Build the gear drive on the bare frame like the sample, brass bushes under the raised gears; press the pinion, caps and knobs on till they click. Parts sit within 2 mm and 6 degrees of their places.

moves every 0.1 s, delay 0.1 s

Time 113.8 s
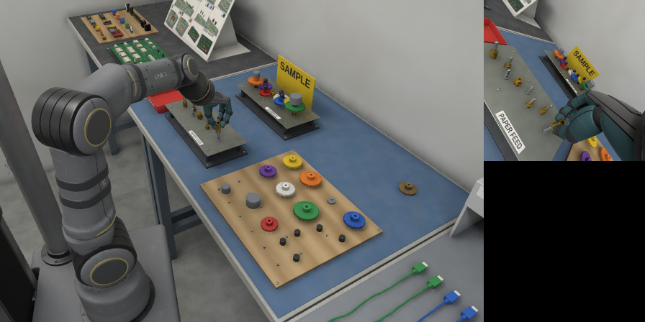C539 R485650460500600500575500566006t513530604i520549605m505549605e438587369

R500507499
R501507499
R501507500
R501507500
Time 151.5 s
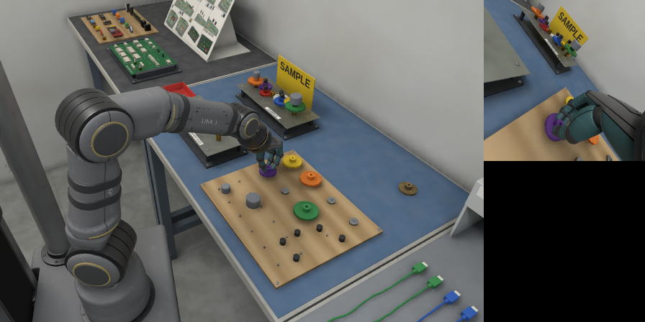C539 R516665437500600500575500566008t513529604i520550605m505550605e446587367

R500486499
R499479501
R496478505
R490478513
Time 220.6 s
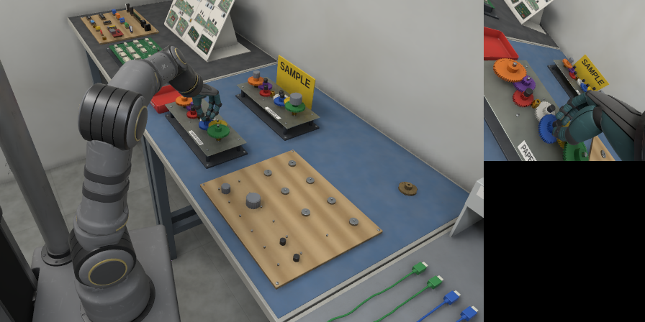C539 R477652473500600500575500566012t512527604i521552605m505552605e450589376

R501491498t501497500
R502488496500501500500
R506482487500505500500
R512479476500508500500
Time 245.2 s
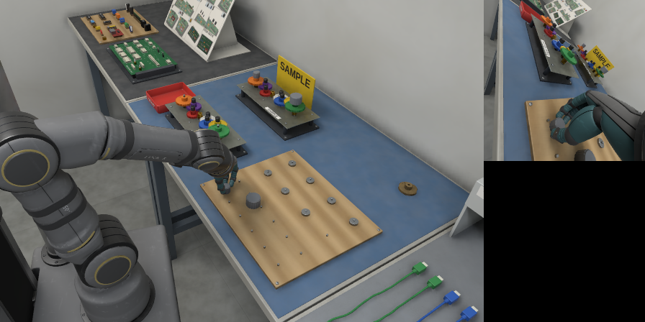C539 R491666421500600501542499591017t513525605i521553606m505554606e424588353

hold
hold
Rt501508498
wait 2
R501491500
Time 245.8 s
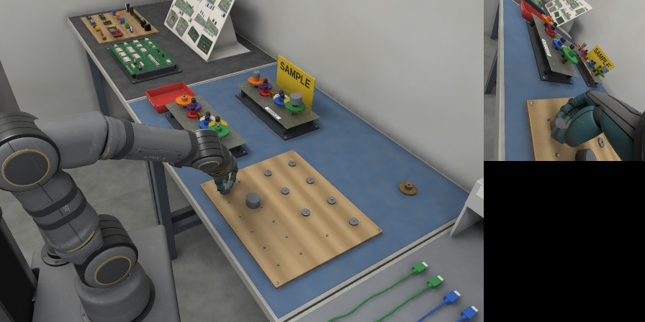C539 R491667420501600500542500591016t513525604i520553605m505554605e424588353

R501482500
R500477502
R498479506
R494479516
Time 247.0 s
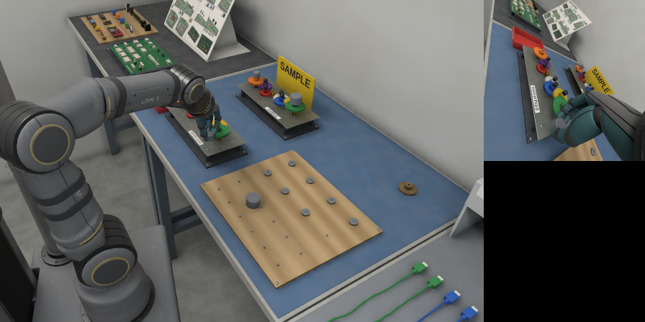C539 R479647450501600499542501591016t513525604i520553605m505554605e427587360

R474488563
R474493564
R474497565
R474499566
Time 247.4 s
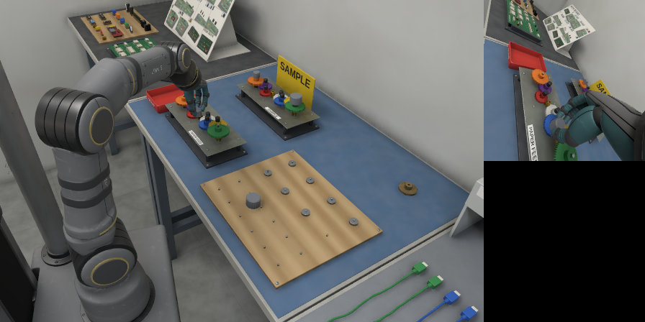C539 R470644471500600499541501591016t513525604i520553605m505554605e439587370

R475500565
R476503560
R480505552
R485507538
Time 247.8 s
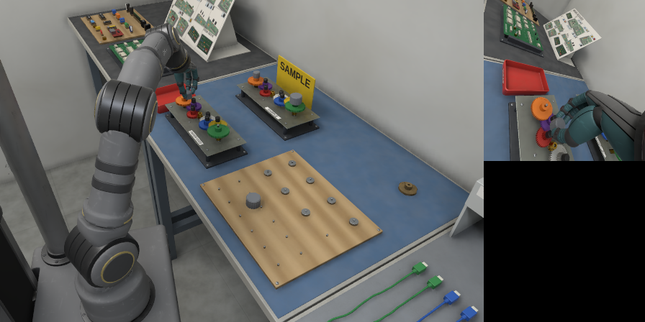C539 R462644492500600499542501591016t513525604i520553605m505554605e453593386

R491506524
R495504511
R498502504501500500500
hold
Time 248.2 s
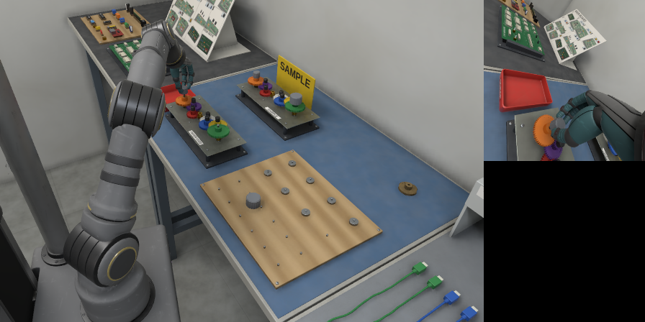C539 R459646500500600499542501591016t513525604i520553605m505554605e454599397

R501500499501500500500
hold
hold
hold
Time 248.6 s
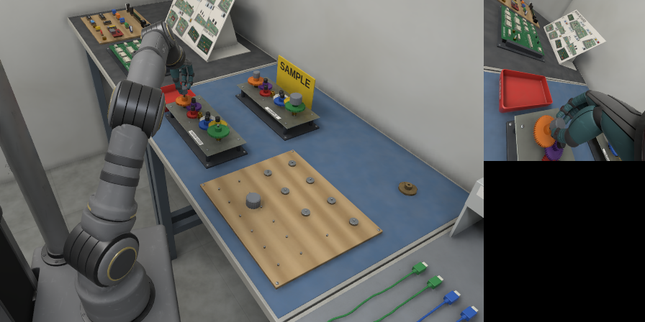C539 R459646500500600500542500591016t513525604i520553605m505554605e454599397

R501501500
R501503500
R501505500
R500505499
R500504499
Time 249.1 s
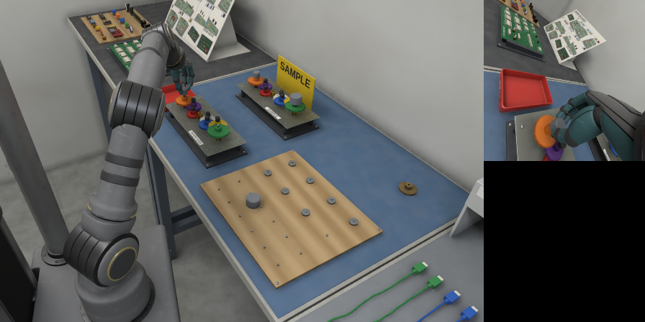C539 R459647500500600500542500591016t513525604i520553605m505554605e454599397

R500504499
R501504499
hold
hold
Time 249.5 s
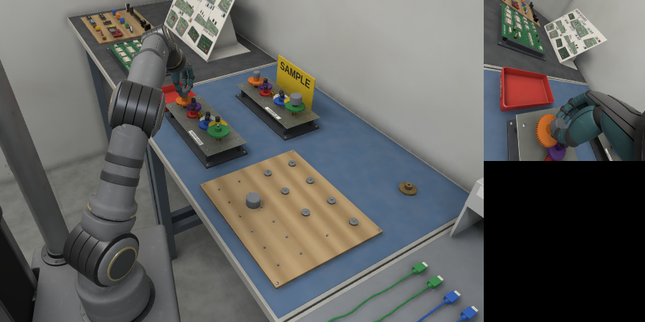C539 R459649500500600500542500591016t513525604i520553605m505554605e454599397

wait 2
R501499499t501507498
Rt501503500i500499500m500499500
Rt500499500i500501500m500501500
Rt500499500i500501500
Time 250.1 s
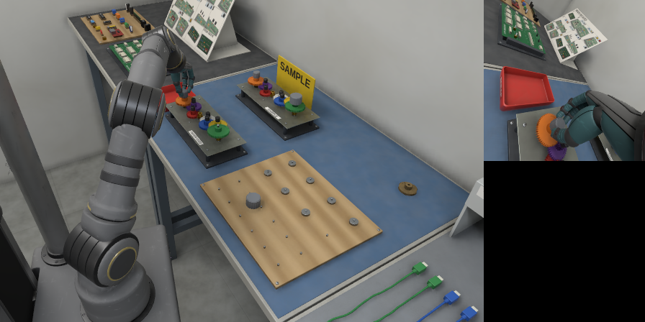C539 R459649500500600500542500591017t513525605i520554605m505554605e454599397

R500499500t500498500i500502500m500502500
Rt500498500i500502500m500503500
R500497500t500496500i500504500m500504500
R501495499
R501490499
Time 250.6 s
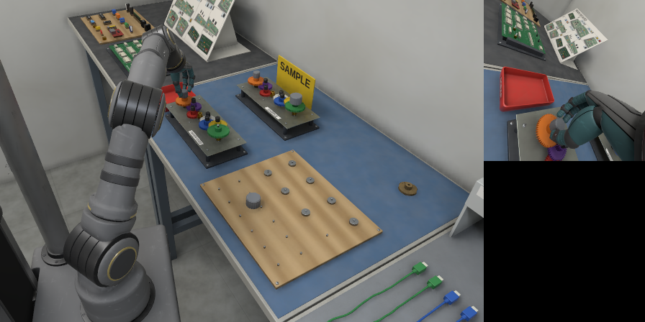C539 R459649500500600500542500591024t513521605i520557605m505558605e454599397

R502486497
R505480490500501500500
R511478480500502500500t500498500i500502500m500502500
R519482465500503500500t500494500i499507500m500506500
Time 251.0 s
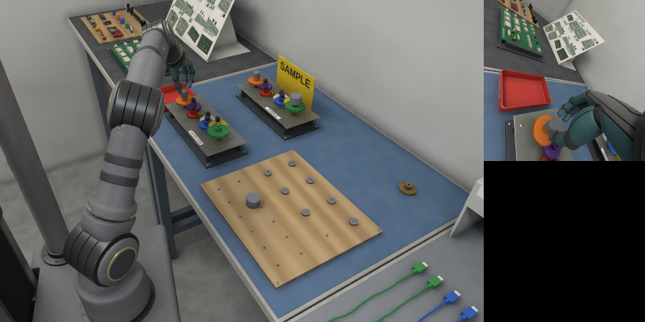C539 R460644499500600500542500591027t513520605i521559605m505559605e454598396

R527490452500504500500t500494500
R532497441500505500500
R535502435499505500500m500502500
R536504433499506500500
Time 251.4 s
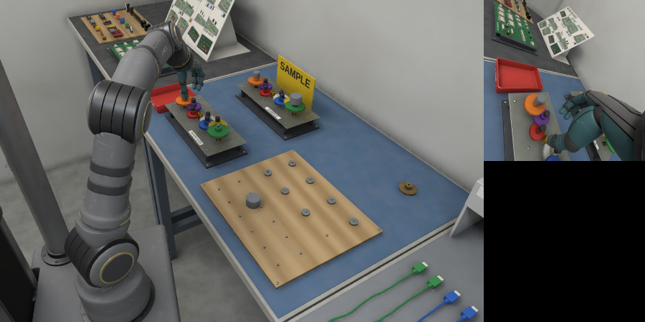C539 R468641484500600501546499589039t513514605i520565605m505565605e451592383

R536505433499506500500
R536506433499506500500
R536508434500506501500
R536513435500505501500
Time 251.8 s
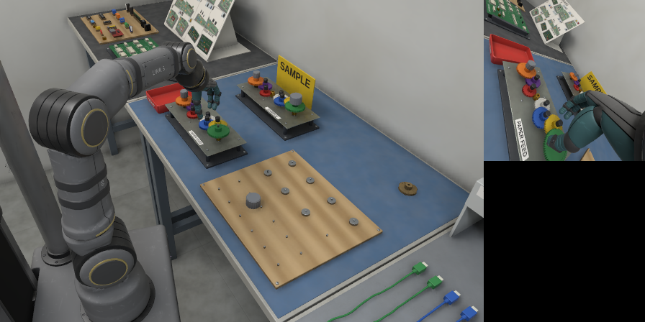C539 R479643462501600500551500586039t513514604i520566605m505565605e437587369

R536517436500505501500
R535521436499505500500
R534523436499505500500
R534524436499505500500
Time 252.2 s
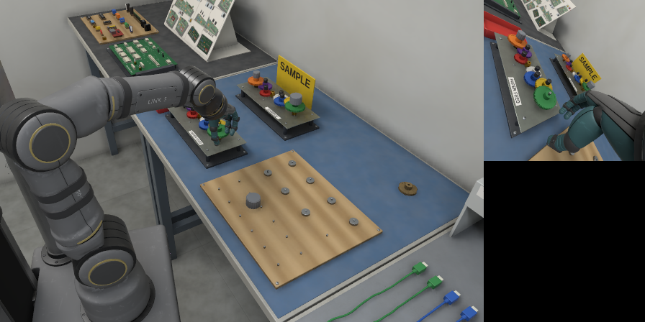C539 R490648442500600501556500583039t513514604i520566605m505565605e427587362

R534524437500505500500
R533524439499505500500
R531523443499505500500
R525519454499504500500
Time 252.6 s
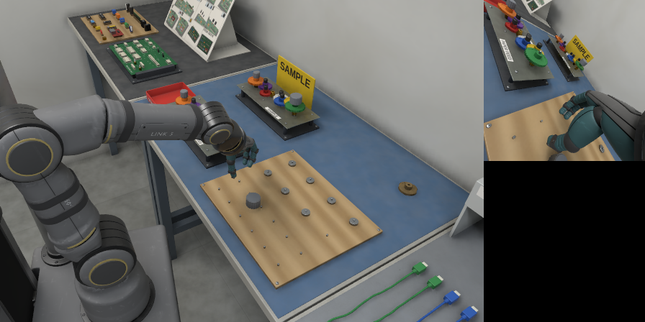C539 R501656421500600501561500579039t513514604i520566605m505565605e424588357

R519514466499503500500
R511507480
hold
hold
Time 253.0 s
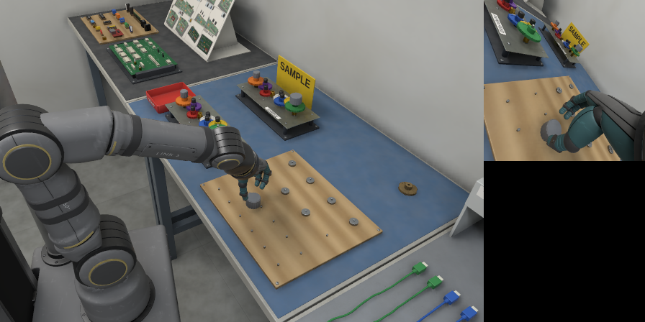C539 R506660411500600500563500577039t513514604i520566605m505565605e426588357

R501500499
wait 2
R501506500
R501512500t500503500i500497500m500497500
R501517500t500506500i500495500m500495500
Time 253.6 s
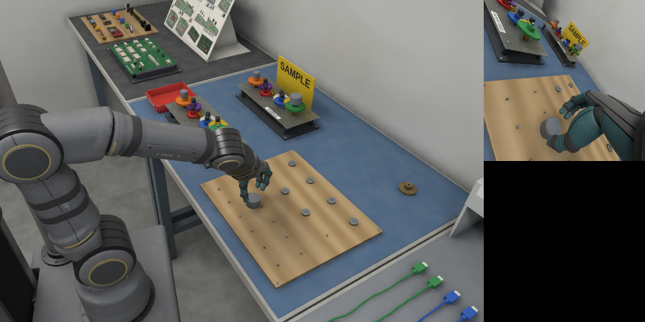C539 R507661410500600500564500577039t513514604i520566605m505565605e426588357

R501516500
R500511500t500505500i500495500m500495500
Rt500501500i500495500m500495500
Rt500501500i500499500m500499500
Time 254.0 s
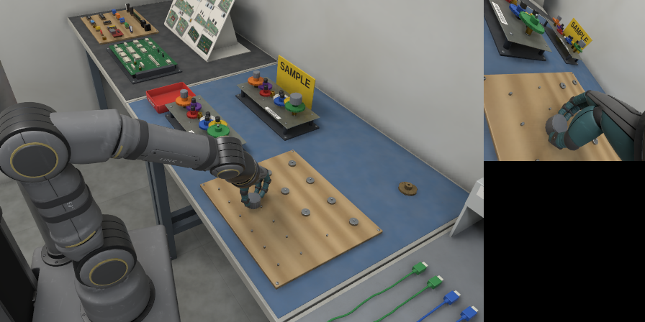C539 R507666410500600500564500577030t513518605i520561605m505561605e428587357

Rt500506498i500499499m500499499
Rt501509498i500499499m500499499
Rt501509498i500497499m500497499
Rm500496499
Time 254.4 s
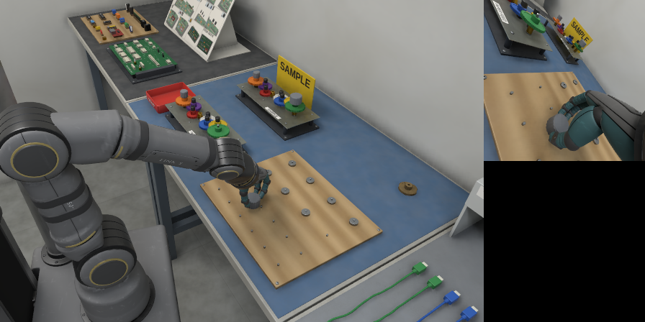C539 R507666410500600500564500577029t513519604i520560605m505560605e428587357

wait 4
R501501500
R501501501
hold
hold
hold
R501491499
R500482500
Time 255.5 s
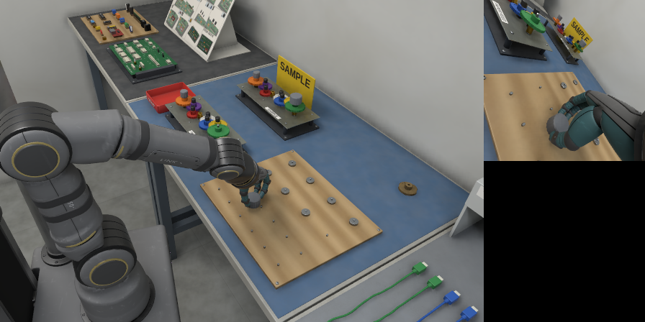C539 R507666411500600500564500577028t513520604i520560605m505560605e428587357

R499478504
R496480510
R491480522
R486477534
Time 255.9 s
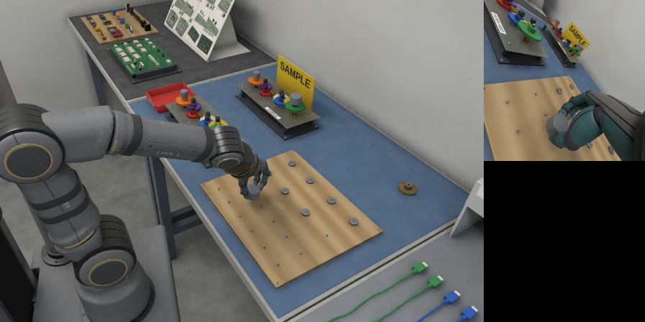C539 R506660412500600500564500577028t513520604i520560605m505560605e426588357

R480474546
R476473554
R474472559501500500500
R473472561
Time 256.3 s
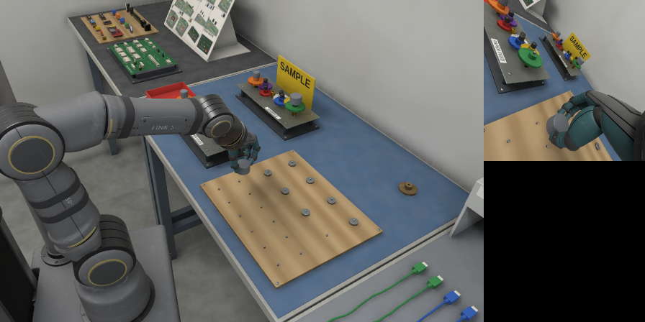C539 R500652427500600499564501577028t513520604i520560605m505560605e424588358

R473474562
R473478561
R475485558
R478492551
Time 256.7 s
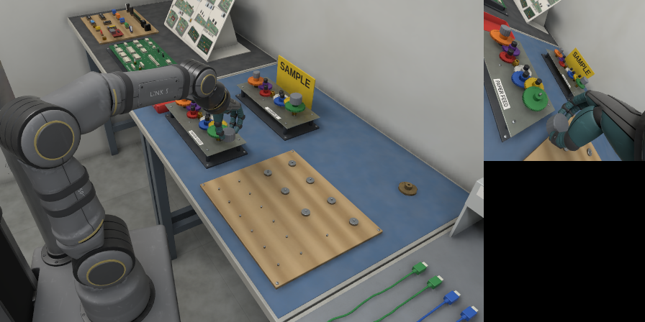C539 R491644447500600499564500577028t513520604i520560605m505560605e428587363

R484499539
R489503525
R495503512
hold
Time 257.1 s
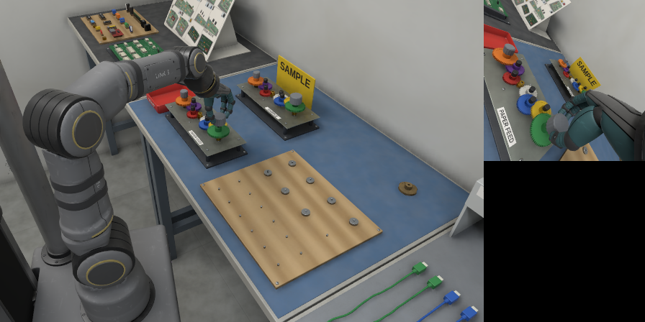C539 R486643460500600500564500577028t513520604i520560605m505560605e436587368

R500500501
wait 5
R501500498
hold
hold
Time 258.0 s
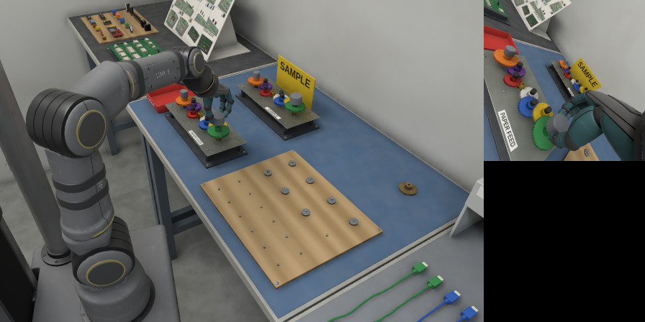C539 R485644460500600500564500577028t513520604i520560605m505560605e437587368

hold
hold
R501501499
R501503499
R501505499
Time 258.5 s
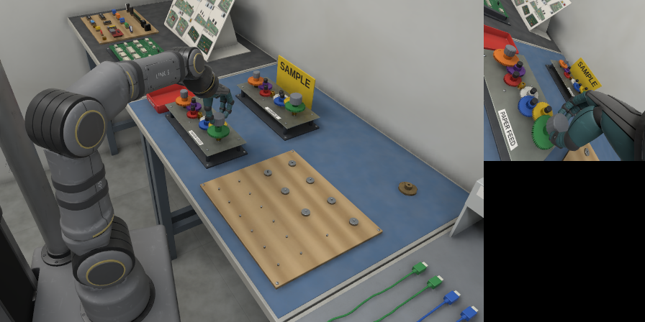C539 R485644460500600500564500577028t513520604i520560605m505560605e436587368

R501505499
R501505499
R501504499
R501504499
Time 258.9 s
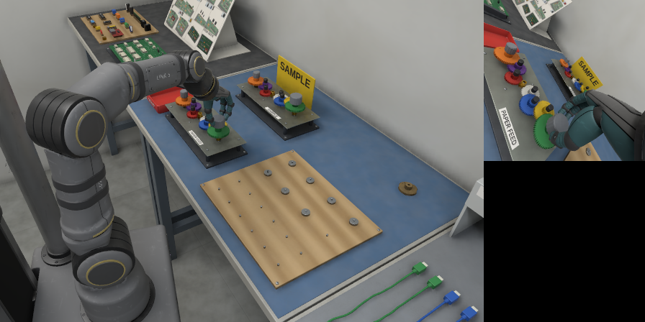C539 R485646460500600500564500577028t513520604i520560605m505560605e437587368

hold
hold
hold
R501499499t501505499i499497500m500497499
Rt500502500i500499500m500499500
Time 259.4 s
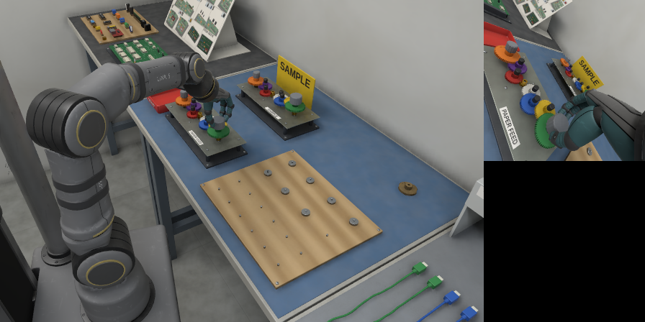C539 R485647460500600500564500577028t513520604i520560605m505560605e437587368

Rt500499500i500501500m500501500
Rt500499500i500501500m500502500
Rt500498500i500502500m500502500
R500499500t500498500i500503500m500503500
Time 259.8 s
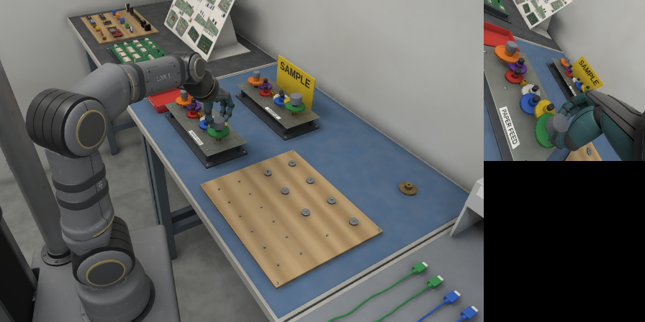C539 R485646460500600500564500577031t513518604i520562605m505562605e437587368

R500498500t500497500i500503500
R500496500t500497500m500502500
R500491501
R499486504t500498500m500501500
R497483507
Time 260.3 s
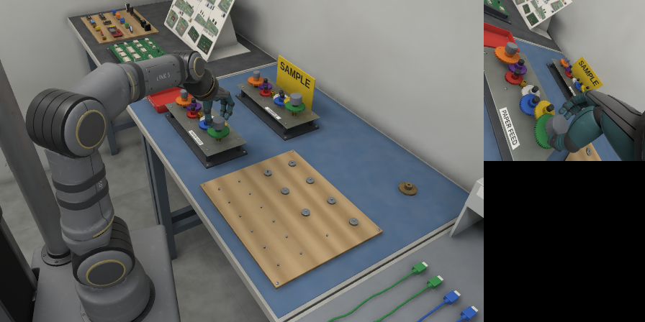C539 R485645460500600500564500577037t513515604i520565605m505564605e437587368

R495484510
R496488508
hold
Ri500501500
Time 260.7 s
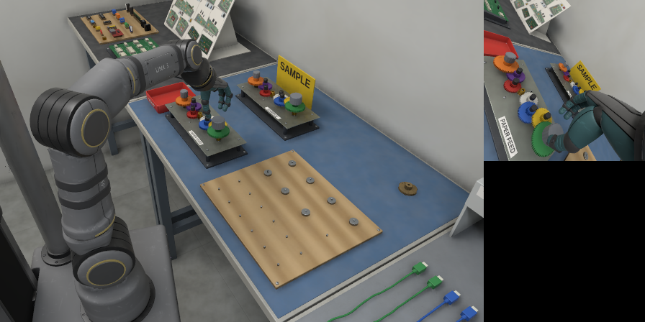C539 R484640463500600500564500577039t513514604i520565605m505565605e438587369

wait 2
Rt500499500i500501500
Rt499494501i498507501m499492497
Rt500486501i496515501m499479483
Rt500480499i495520499m500473467
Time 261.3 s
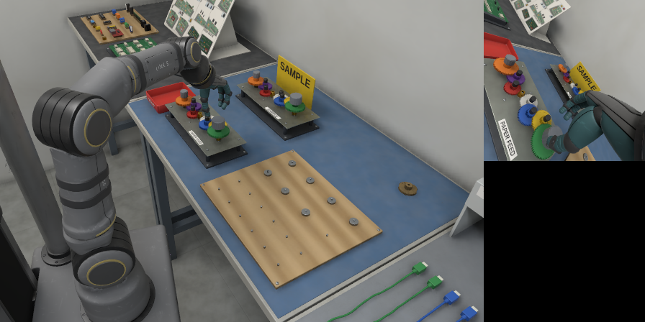C539 R483640463500600500564500577042t513511605i519570606m505561603e438587369

Rt500482498i494516497m500482467
Rt500488498i496509498m501492477
Ri498504499m501499489
Rm500499493
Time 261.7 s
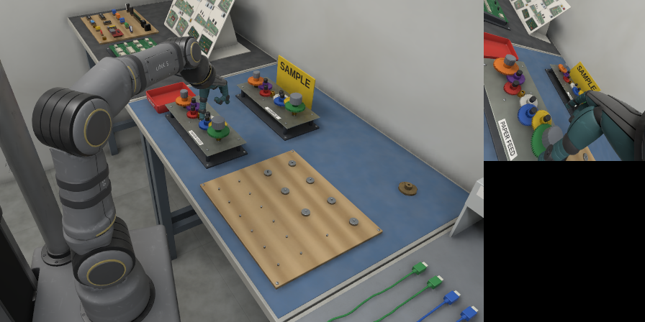C539 R483640463500600500564500577060t512491603i513589604m505537567e438587369

hold
R500500500t500509500i499495502
R499502502t500513496i499490499
R497504507t500515489i500489496
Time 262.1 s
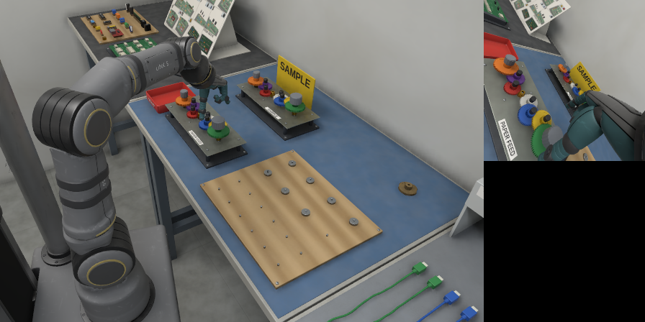C539 R483640463500600500564500577055t513494604i513586605m505537562e438587369

R495507512t500513487i500489489
R492509516t501511491i501489488
R491510518t501511495i501490491
R490511519t501510498i501490496
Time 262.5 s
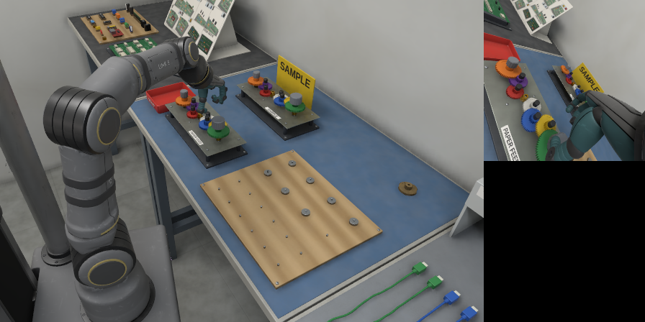C539 R481642467500600500564500577029t513511592i513570594m505537562e441587371

R490511520t501511499i501491499
R490512520t501509500i501488500e520505514
R490512520i501489500e520506515
R490512520i500495500
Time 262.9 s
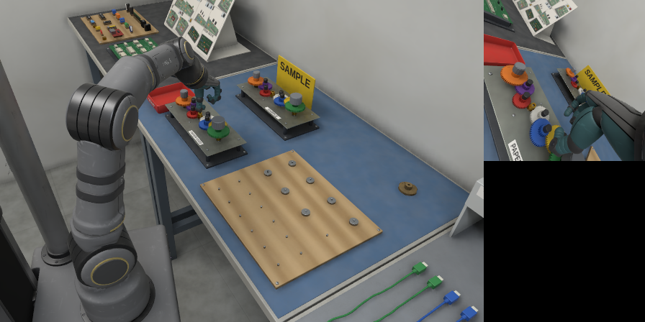C539 R478646474500600500564500577011t514523591i514557592m505537562e447589375

R489512520t500504500i500496500
R489511520t499495499i500497499
R490511519t499496500i500497500
R492509516t500501500
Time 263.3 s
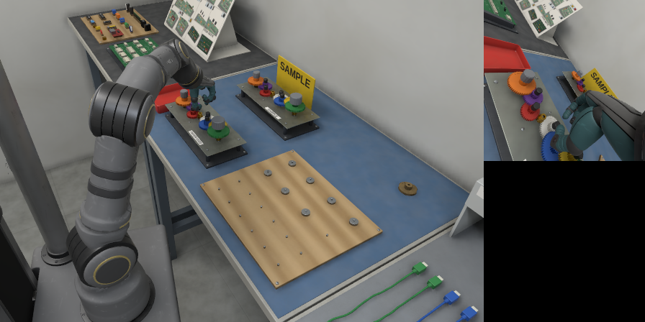C539 R474650481500600500564500577008t514524590i515552592m505536562e453591380

R494507512t500503500
R496504507t501504500
Rt500500499i500498499
R500500501t501503499i501496498m500500499
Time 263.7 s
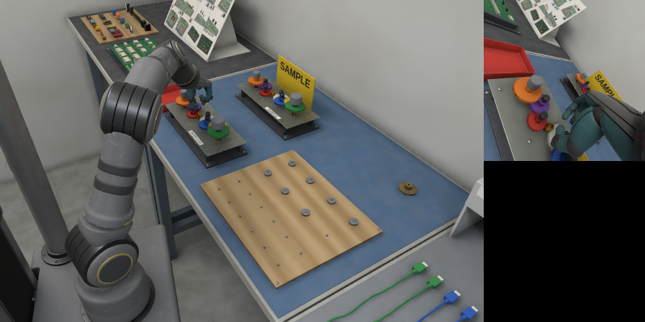C539 R472653485500600500564500577006t514526591i515551592m505536562e455593385

Rt500499500i500499500m500500501
Rt500502499i500498499m501500500
Rt500500501i500499501m500500501
Rt500504500i500495500
Rt500504501
Rt500505500i501495500
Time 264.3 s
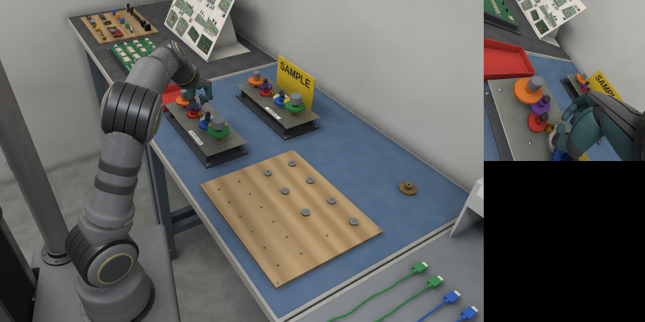C539 R472653485500600500564500577002t515527590i515548592m505536562e455593385

Rt500504500i501496500
Rt500504500
Rt500504500
Rt500504500
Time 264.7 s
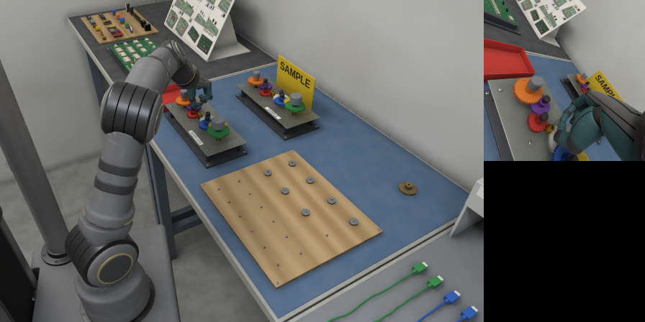C539 R472653485500600500564500577000t515532591i516543592m505536562e455593385

Rt500501499i500497498
Rt500502498m500500498
Ri500496498
Rm500500497
hold
R501500499t501502499m500500498
R501504499m500501498
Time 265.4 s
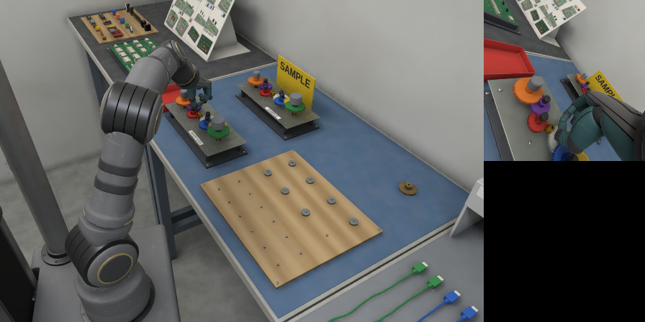C539 R472653485500600500564500577000t514533590i516542592m505536559e455593385

R500509499
R500515499
R500518499i500498499
R501518499t500502499
